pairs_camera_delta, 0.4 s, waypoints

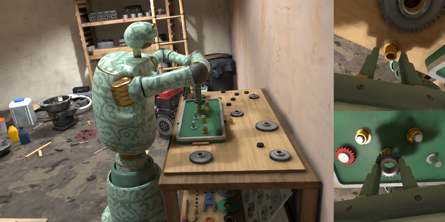R 170 -69 1536, 10 93 36, 7 35 -93, 33. L 113 -96 1786, -15 94 32, 17 34 -92, 38. Base. Camera 617, -11 -93 -36

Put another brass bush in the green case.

R: position x=+1 y=+17 z=+12 rotation rx=+0.2 ry=-0.1 rz=-0.2 grip=-10 | L: position x=+1 y=+7 z=+2 rotation rx=+0.0 ry=+0.0 rz=-0.2 grip=-38 | base forward=+0 left=+0 turn_left=+0.0
